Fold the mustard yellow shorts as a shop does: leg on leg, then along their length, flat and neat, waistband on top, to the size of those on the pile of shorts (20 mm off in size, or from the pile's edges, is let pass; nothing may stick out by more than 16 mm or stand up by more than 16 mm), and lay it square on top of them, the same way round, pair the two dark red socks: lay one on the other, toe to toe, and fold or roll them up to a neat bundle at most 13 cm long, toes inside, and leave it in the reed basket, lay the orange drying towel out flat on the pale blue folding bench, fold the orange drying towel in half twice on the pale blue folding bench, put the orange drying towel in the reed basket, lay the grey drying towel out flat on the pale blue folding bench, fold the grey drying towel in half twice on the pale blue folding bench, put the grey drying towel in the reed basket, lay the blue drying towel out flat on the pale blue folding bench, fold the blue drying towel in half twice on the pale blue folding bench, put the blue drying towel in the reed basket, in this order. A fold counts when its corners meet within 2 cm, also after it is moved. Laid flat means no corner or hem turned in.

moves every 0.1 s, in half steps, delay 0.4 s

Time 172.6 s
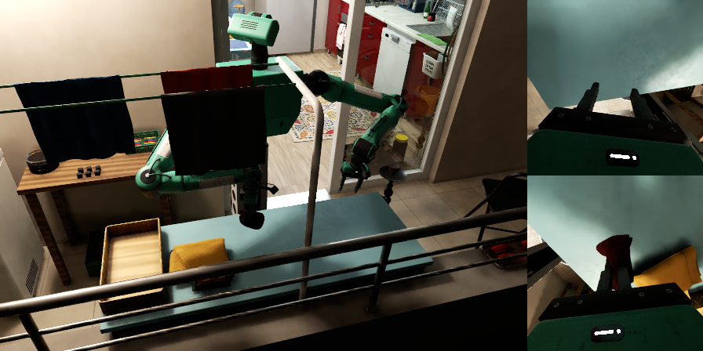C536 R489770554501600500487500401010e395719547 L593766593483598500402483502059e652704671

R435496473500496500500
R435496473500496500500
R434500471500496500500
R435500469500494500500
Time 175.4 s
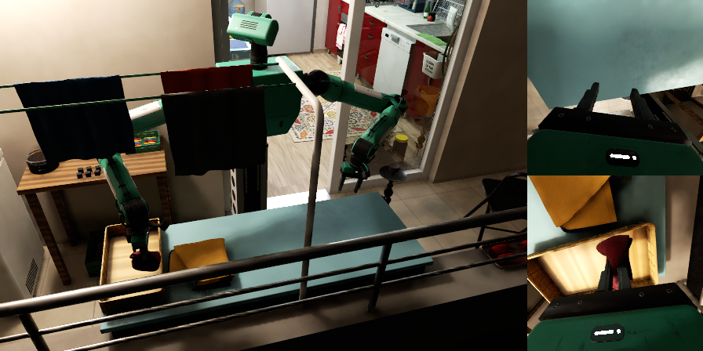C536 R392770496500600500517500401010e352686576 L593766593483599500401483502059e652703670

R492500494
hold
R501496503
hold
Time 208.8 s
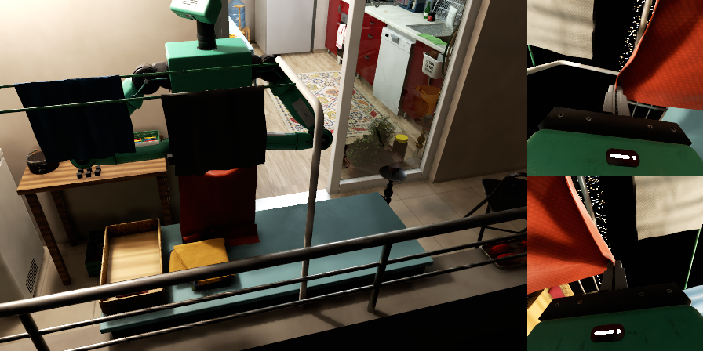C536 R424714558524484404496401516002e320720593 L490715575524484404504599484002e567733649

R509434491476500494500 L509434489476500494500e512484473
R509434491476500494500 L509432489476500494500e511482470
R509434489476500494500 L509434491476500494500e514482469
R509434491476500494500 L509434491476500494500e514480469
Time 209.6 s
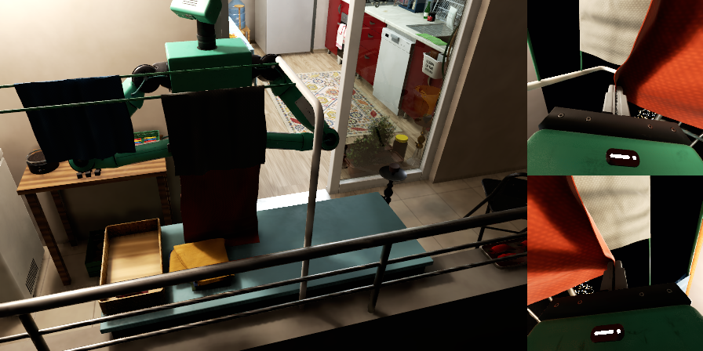C536 R428685551521450416488414549002e324718582 L494686568522449416512586451002e571727636

R513438495486500498500 L514438493486500496500e514474473
R513440495486500498500 L513440495486500496500e515474476
R511454496490500498500 L511454496490500498500e512480483
R506470501495500498500 L507470499494500499500
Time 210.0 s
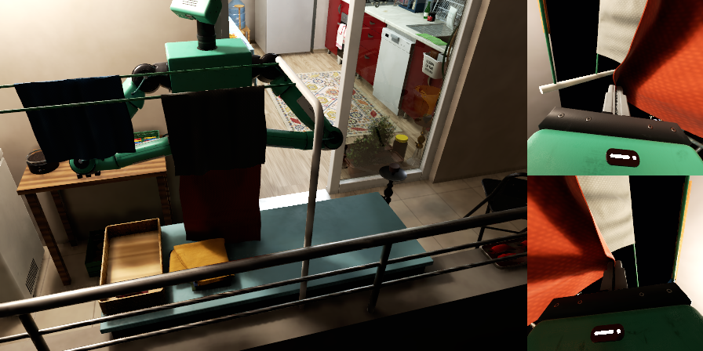C536 R430671549519439423485421559002e328717576 L496672565520439423515579441002e574722630

R503486503
L500496504498500499500
L498498504
R498498504498500499500
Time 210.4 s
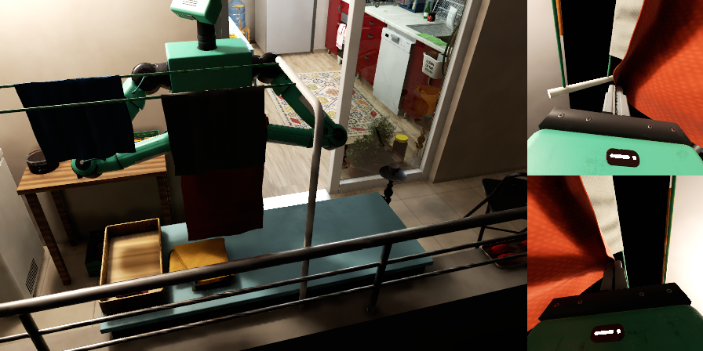C536 R433659547518432429484427566002e333716569 L499660563518432429517573434002e577717625

hold
hold
hold
hold
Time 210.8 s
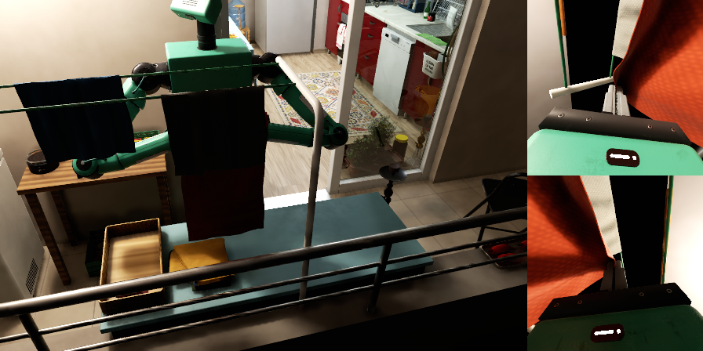C536 R433658547517431430483427567002e334716568 L499658563518431430517572433002e577717625

B500500504
B500499513
B499498524
B499498535
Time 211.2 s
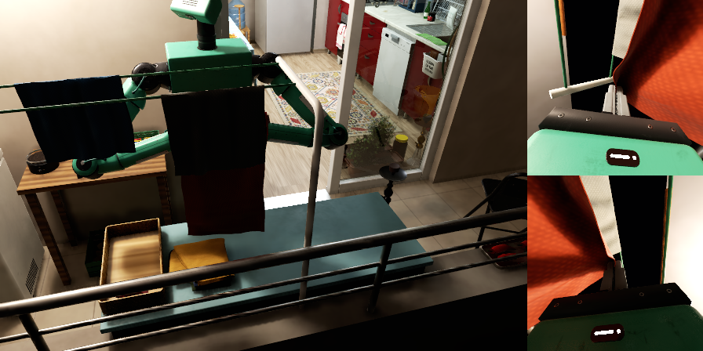C536 R433658547517431430483428567002e334716568 L499658563518431430517572433002e577717625

B499498544
B498497553
B498496561
B498496567
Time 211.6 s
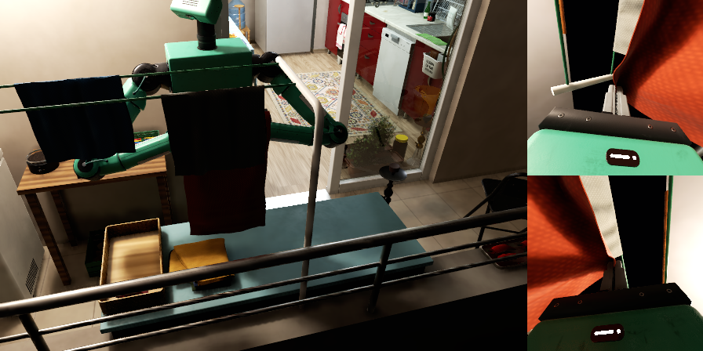C536 R437658546520431431480428566002e337716564 L503658565521431431520572434002e578717630

B498496572
B498495576
B498495577
R499500502 B498495578
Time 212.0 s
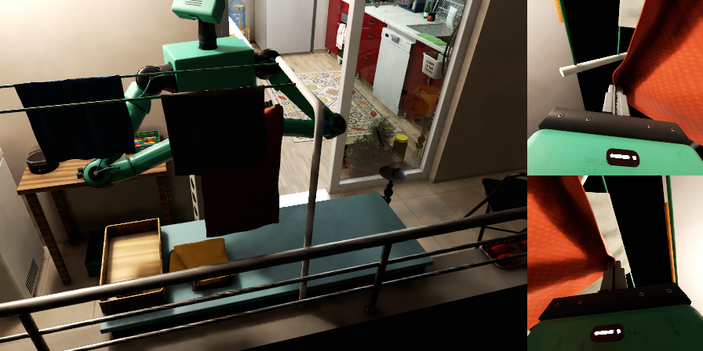C536 R453658547531431435470428562002e352716549 L515658577531431435530572438002e579717653

B498495577
B498496573
B499496568
B499496563
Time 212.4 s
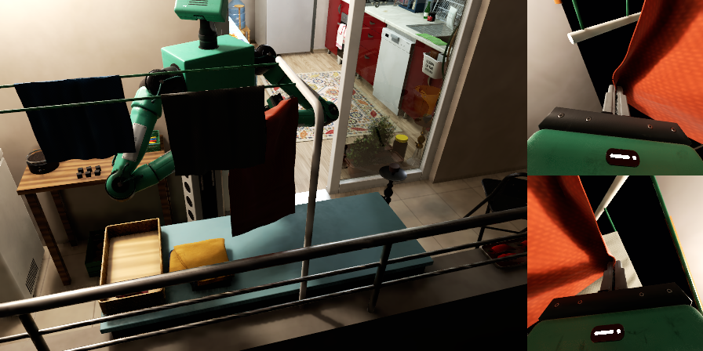C536 R476658553545431443457428554002e377716532 L530658596545431444543572446002e575717684

B498497555
R496498500500498500500 B498498547
B499498538
B500498528
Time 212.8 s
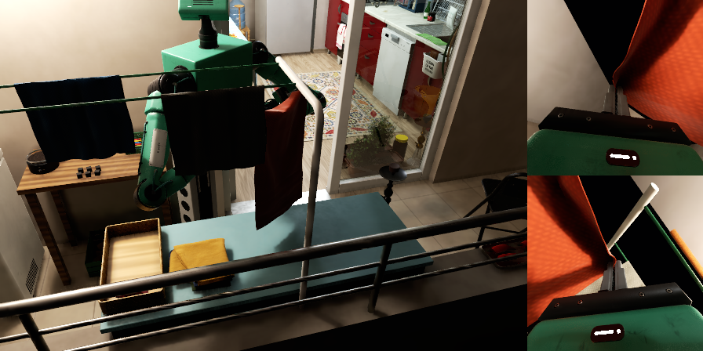C536 R497658564556431455446428543002e405716521 L540658617557431455555572457002e564717713

B500499516
B500499506
hold
hold
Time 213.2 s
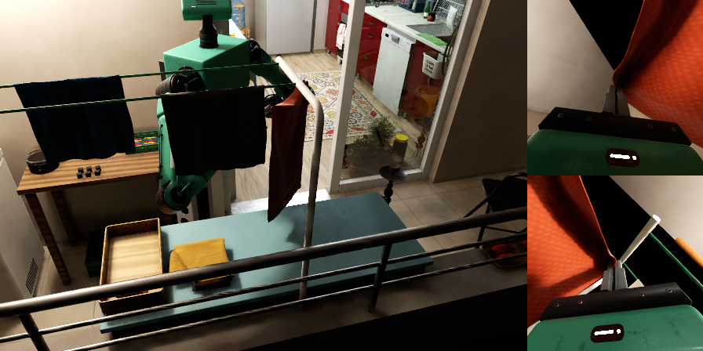C536 R509658573563431464440428534002e424716517 L543658633563431464560572466002e553717731

hold
hold
hold
hold
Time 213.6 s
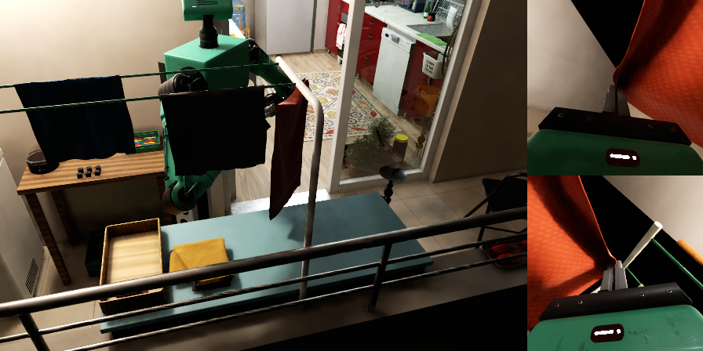C536 R511658575564431466439428532002e428716516 L544658635564431466561572468002e550717734

hold
hold
hold
hold
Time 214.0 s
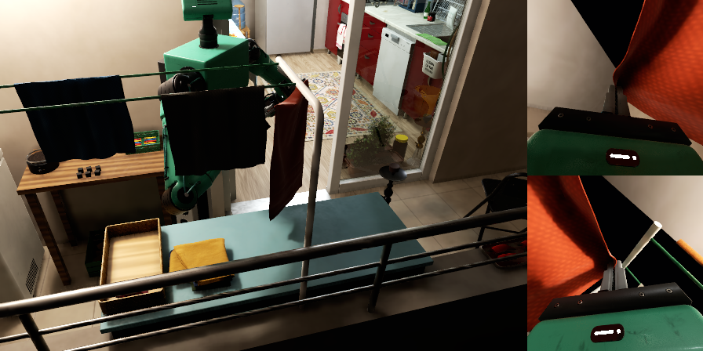C536 R511658575564431466439428532002e428716516 L544658635564431466561572468002e550717734

hold
hold
hold
hold
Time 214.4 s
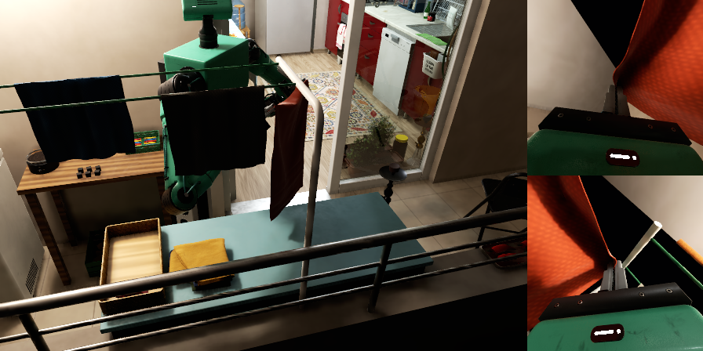C536 R511658575564431466439428532002e428716516 L544658635564431466561572468002e550717734

hold
hold
hold
R512498497501498503500 L509498500501498503500
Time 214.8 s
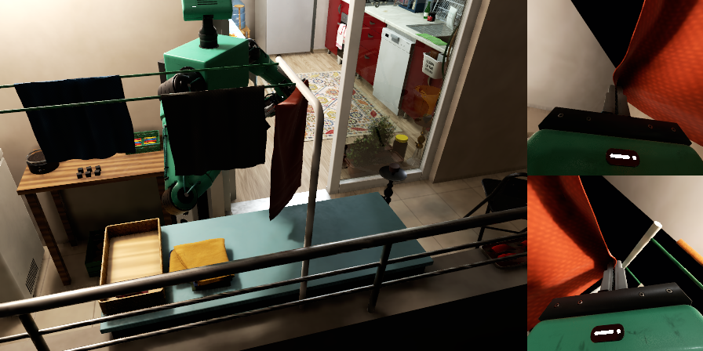C536 R511658575564431466439428532002e428716516 L544658635564431466561572468002e550717734

R530498491501494503500 L521498496501494503500
R549498484502492505500 L531498494502492505500
R561500481503492508500 L539500491503492508500
R565500483503490508500e524476485 L543500493503490508500
R564500485502490510500e524474485 L543500493503490508500
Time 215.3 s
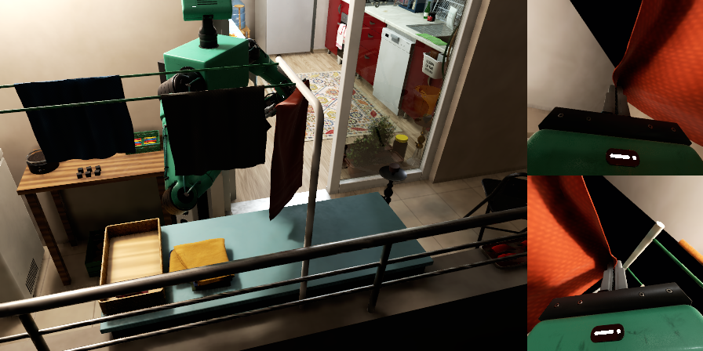C536 R513658574565432467439427531002e429716516 L545658635565432467561573469002e550717734

R565500483502490510500e523476488 L543498493502490510500
R565500483502490510500e524480491 L543498493502490510500
R564500485503490508500e526480492 L541500492503490508500
R564500485503490508500 L543500493503490508500
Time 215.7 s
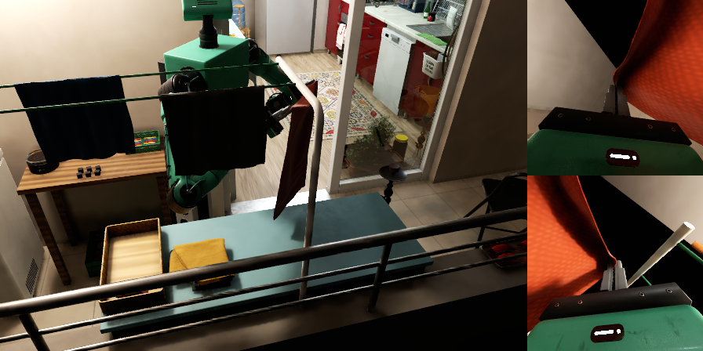C536 R527658570570436470441423526002e433712514 L554658633571436470559577474002e552716732

R566498485502490510500 L542498495503490508500e513492486
R565498487502490510500 L542500495503490508500e514490484
R564500489500490509500 L543500493503490508500
R564500489501490507500 L543500493503490508500
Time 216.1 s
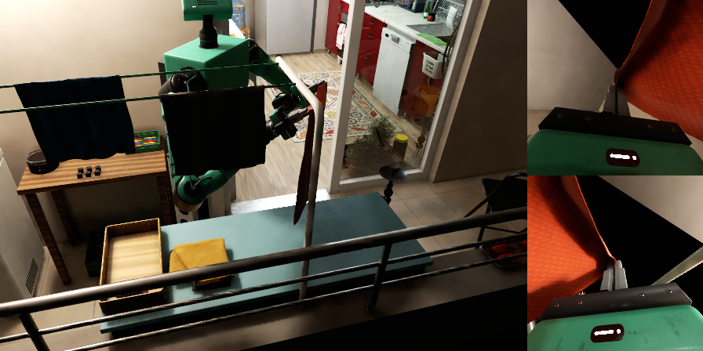C536 R542658566576441474444419520002e438707511 L564658631577441474555581480002e553715729

R565498487503490508500 L540500494502490510500
R564500489502490510500e531478499 L542500495502490510500
R564500489502490510500e534476498 L542500495503490508500
R566500490502490510500e534480502 L542498495503490508500
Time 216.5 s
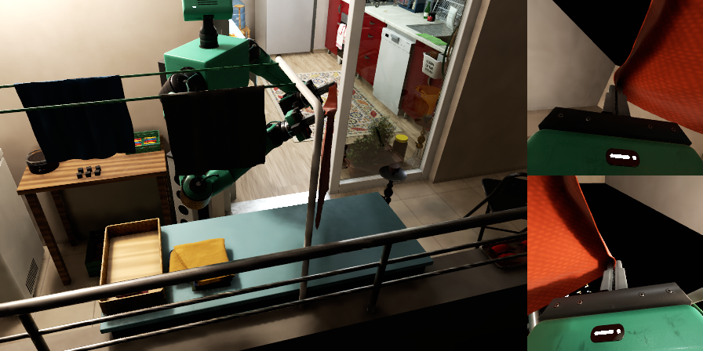C536 R557658562582446479448416515002e444703511 L575658629582447479552584486002e556714726

R565500492502490510500e535482505 L542500495502490510500
R565500492502490510500e537482505 L542500495502490510500
R564500493502490510500e537480505 L542500495500490509500
R564498493500490511500 L542498495500490511500
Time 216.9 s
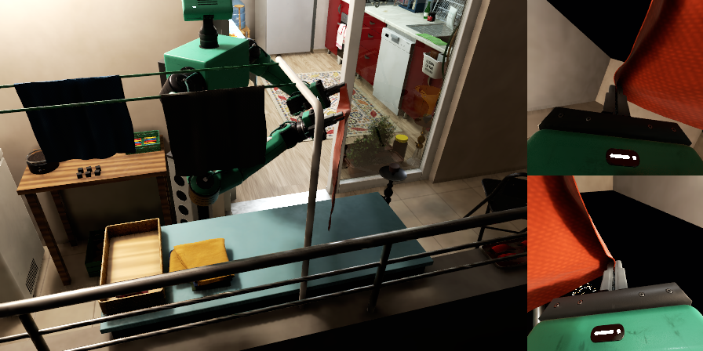C536 R572658559587452485453412509002e451700511 L584659627587452485547588491002e557713722

R564500493500490511500 L542500495500490511500
R565500492500490511500 L539502496500490511500e509492475
R566500494500490511500 L539500496500490511500e511490474
R566500494498488510500 L541500496500490511500
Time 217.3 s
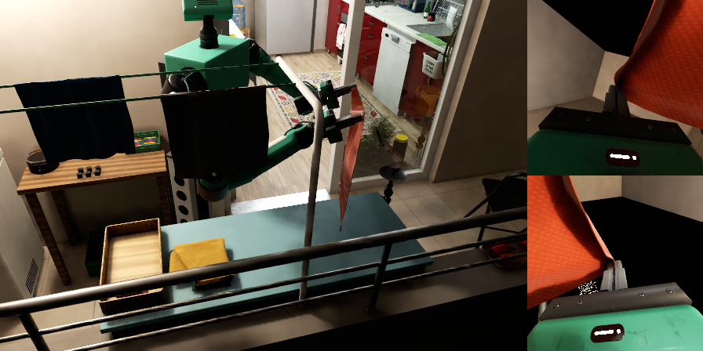C536 R588658557591459491459409505002e459696512 L595659625591459491541591495002e559712717

R565500496499488513500 L542502495500490511500
R565500496499490513500 L542500495500490511500
R565500496500490511500e548470521 L541500496500490511500
R565500496500490511500 L541500496500490511500
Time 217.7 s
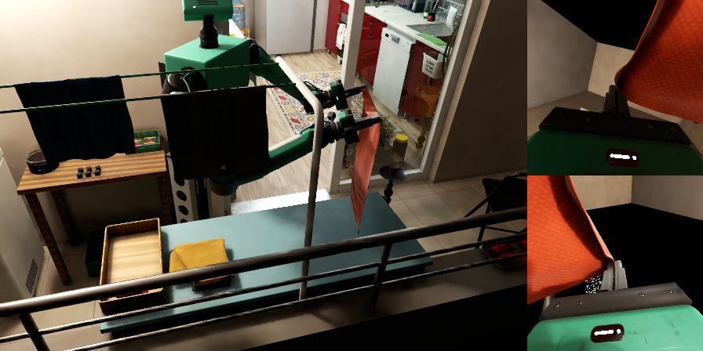C536 R605659555594467500467406502002e469690514 L605659623595468500532595498002e561711711

R565500496500490511500 L541502496500490511500
R564500498500490511500 L539502496500490511500
R564500498498492510500 L538502497500490511500
R564498498498492510500 L540500498498490510500
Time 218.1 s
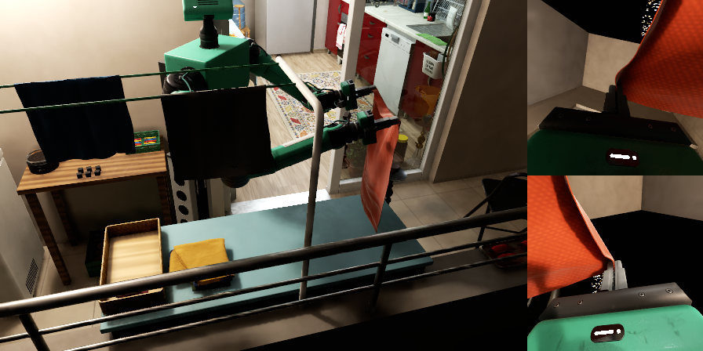C536 R618660554596474507474403500002e476685517 L614660622596474506526597500002e562709706

R564498500500490511500 L541500496498490510500
R565498501500490511500 L539502496500490511500e509480469
R566498499498492510500 L537502497500490511500
R562498499498492510500 L538500499500490509500
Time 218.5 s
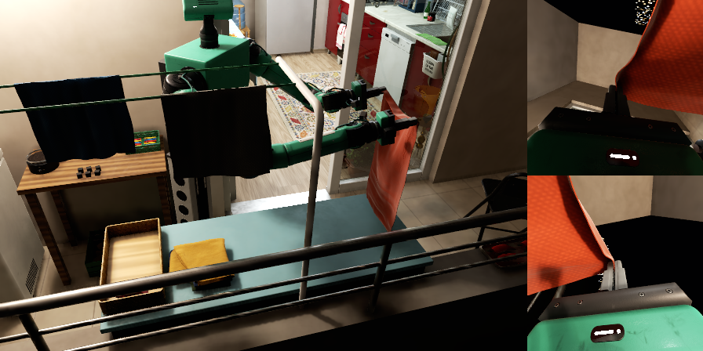C536 R633660553597482514482402499002e487681524 L624661621597482514518598501002e563708700

R543498502499494508500 L527500499499492506500
R523498503500496504500 L516498498500496504500
R506496501
hold
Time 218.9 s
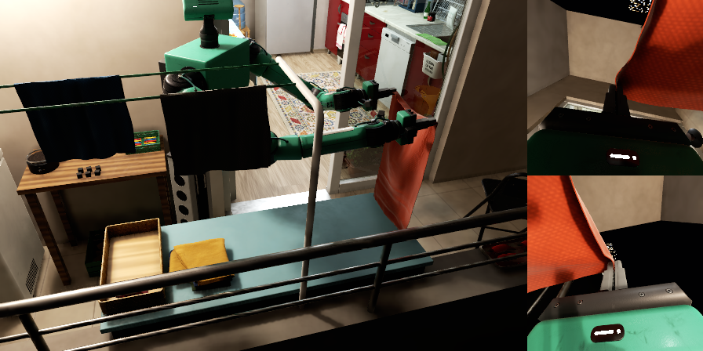C536 R649661553597490522490401499002e500678538 L633662620597490522510600502002e565704693

L496498500
hold
hold
hold
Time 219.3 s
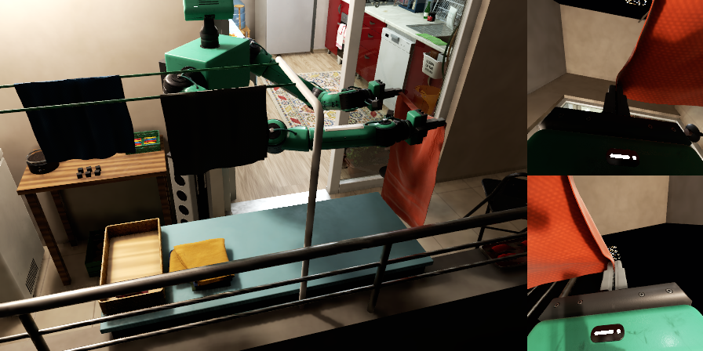C536 R655662553597493525493400498002e508673549 L637662620597493525507600502002e565702690

R491494500
R488494501 L496496500
hold
hold
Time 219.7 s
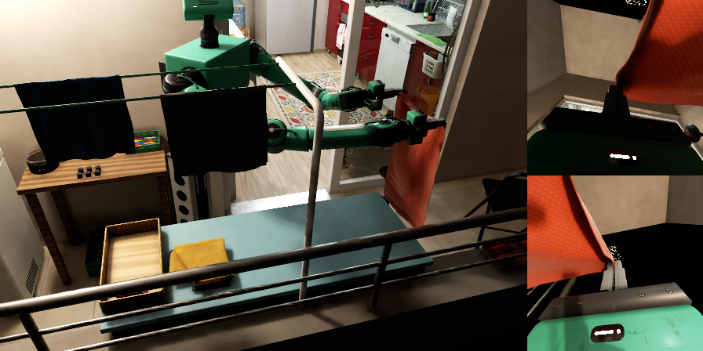C536 R655661553597493525493400498002e508673549 L637662620597493525507600502002e565703690

hold
hold
hold
hold
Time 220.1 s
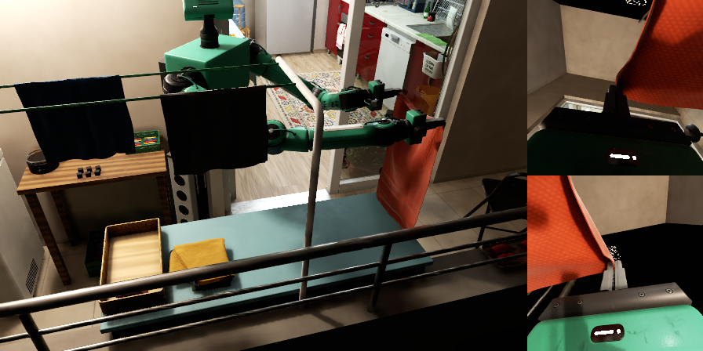C536 R654661553597492525493400499002e507673548 L637662619597493525507600502002e565702690

hold
hold
hold
hold
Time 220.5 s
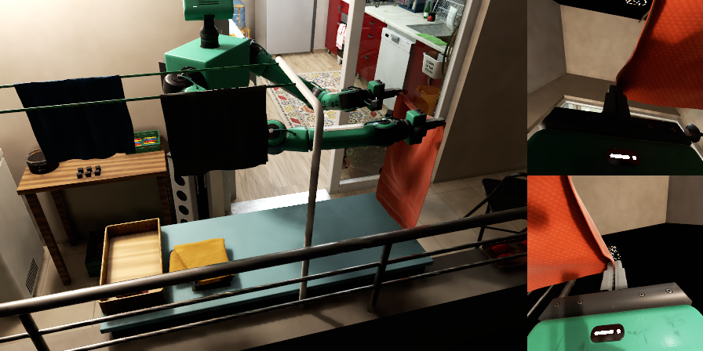C536 R654661553597493525493400499002e507673548 L637662620597493525507600502002e565702690

hold
hold
hold
hold
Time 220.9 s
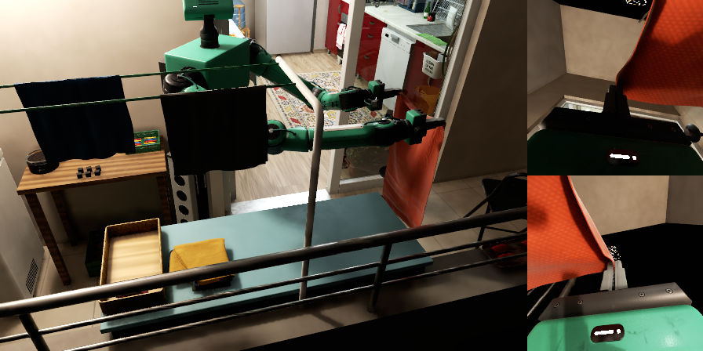C536 R654661553597492525493400498002e507673548 L637662619597493525507600502002e565702690

R493506501501500503500 L496508500498500504500
R493518501499500506500 L494520499
R490532502499500508500 L492530499498500505500
R485538500499500508500 L490536498497500507500
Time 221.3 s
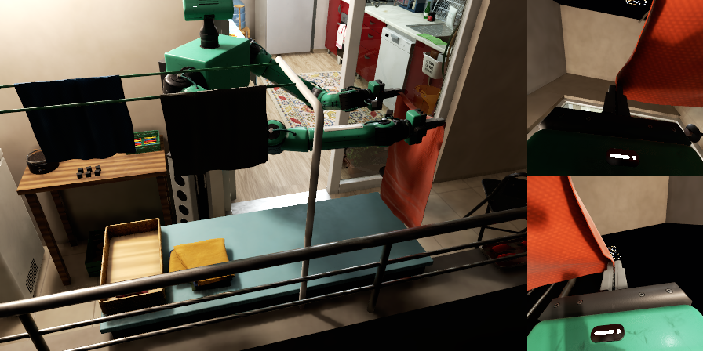C536 R654661553597492525493400498002e507673548 L637662619597493525507600502002e565702690

R476536496498500510500 L480534496496500509500
R466530494498500510500 L468530492498500510500
R457524489498500510500 L460526491498498510500
R456522491498500510500 L458520490498498510500
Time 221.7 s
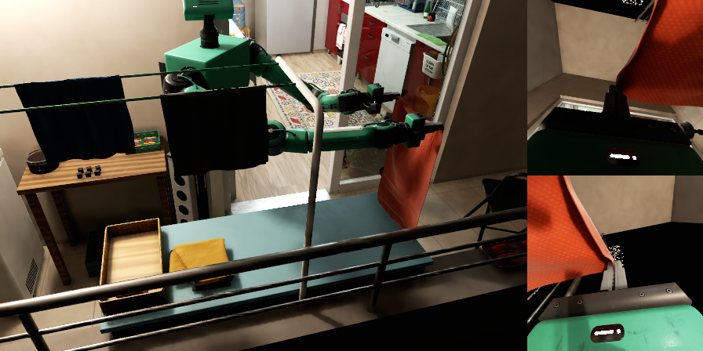C536 R653667553597497525497400499002e506674547 L636667619597497525503600501002e564705690

R458520492496500509500 L458520490499500508500
R459522495497498507500 L462522492497500507500
R459524495499498508500 L464524493497500507500
R461524494498500510500 L464526493499500508500e491512491
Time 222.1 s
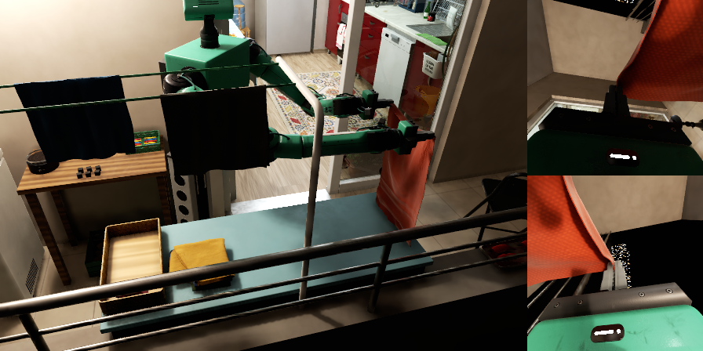C536 R647674551597504524504400500002e500674537 L630674618597504525496600499002e561709688

R462526492498500510500 L462526492498500510500
R463528495498500510500 L464528493498500510500
R463530495498500510500 L466530494498500510500e471528481
R465530495497500512500 L468530494498500510500e459538475
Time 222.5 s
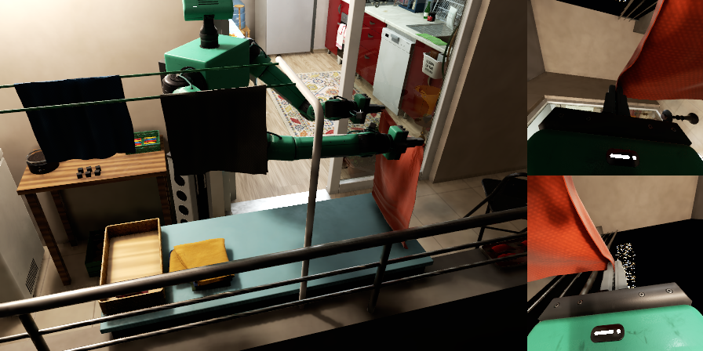C536 R639679549596510525510401502002e492669526 L622680615596510525490599497002e558713686

R466530494497500512500 L466530494498500510500e454540471
R465530495498500510500 L466530494497498507500e453538473
R464532493499500508500 L468530494497498507500e450538474
R466530494499498508500 L466530492499500508500e447536472
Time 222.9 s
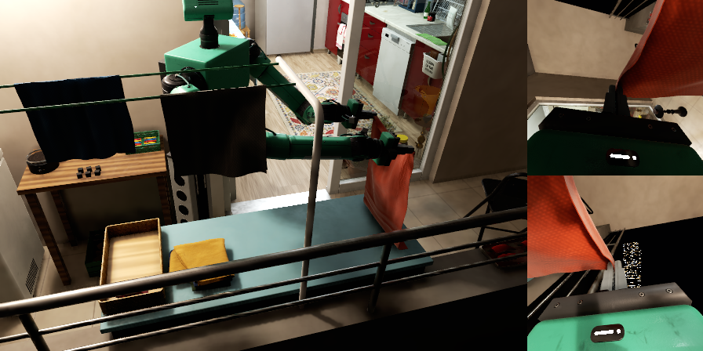C536 R631686547595518524517402504002e487662519 L614686613595518524482598495002e554717684

R467530496496498509500 L466532494499500508500e446534474
R467530496496500509500 L468532494499500508500e443532475
R467528496499500508500 L468530494497500507500e443530475
R465530495499500508500 L468530494497500507500e443526475
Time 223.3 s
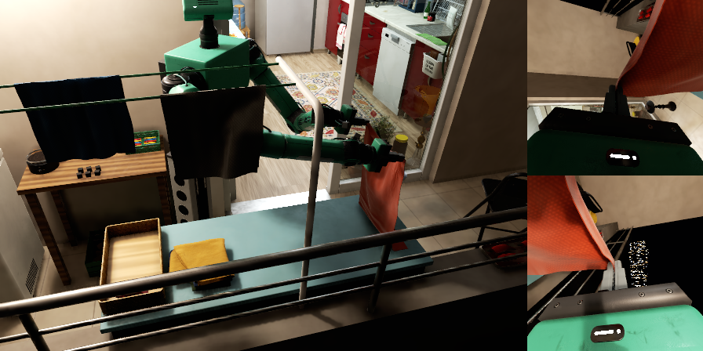C536 R624693545594525524524403505002e483656515 L607693612594525524476597494002e543726679

R466530494498500510500 L468532494499500508500e455520482
R467528496498500510500 L468532494499500508500e467514490
R469530497497500507500 L467530496497500507500e460516487
R469530497497500507500 L467530496497500507500e447518481
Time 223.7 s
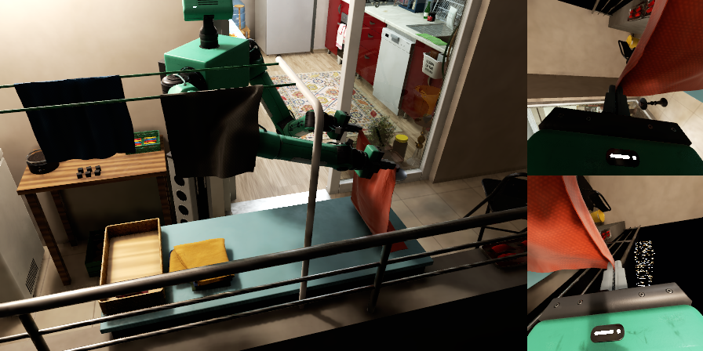C536 R617701544592531524530405507002e479653513 L600701610592531524470595492002e530733673

R467530496497500507500 L468530494497500507500e455514484
R466530494499500508500 L468530494499500508500
R467532496499500508500 L468532494499500508500
R469530497497500507500 L468532494497500507500
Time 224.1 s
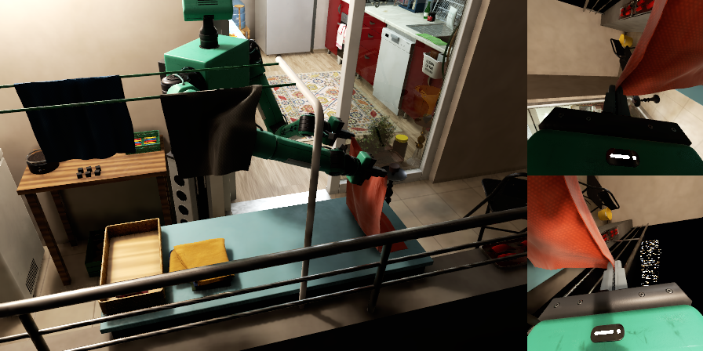C536 R610708542590537523536407509002e476650511 L593708608590537523465593491002e520738671

R469530497497500507500 L469530495498500505500
R467528496499500506500 L469530497499500506500
R468528494499500506500 L468532494499500508500
R468530494498500505500 L468532494497500507500e491504505
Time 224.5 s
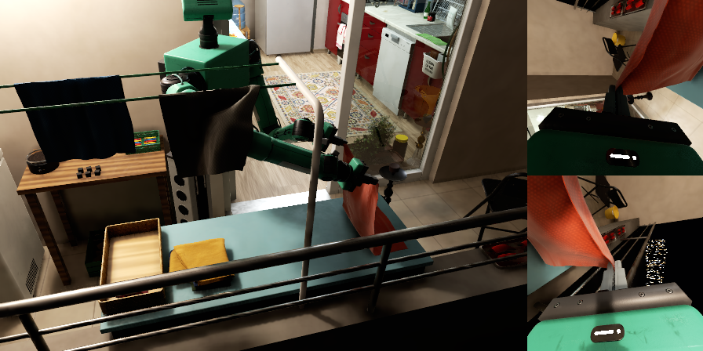C536 R603715540588542523541409510002e473649509 L586715606588542522459591489002e512741669

R469530497498500505500 L468530494498500505500e499504508
R470528498499500508500 L471528496498500505500e501502507
R477522498 L478522499499500506500e500500504
R485510500498500504500 L487514501e498500499
